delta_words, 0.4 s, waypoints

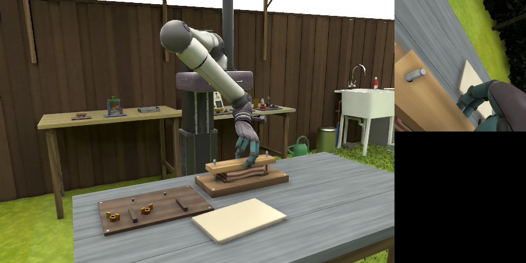R 151 317 962, -34 92 -20, 39 -5 -92, 53, tips 15 12 125, 24 80 125, 7 80 125, -10 43 56, -22 41 51. Base. Camera 397, 0 21 98, 100 2 0

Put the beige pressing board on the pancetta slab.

R up 1 open 21t500490500i500511500m500511500r500498504l500498503
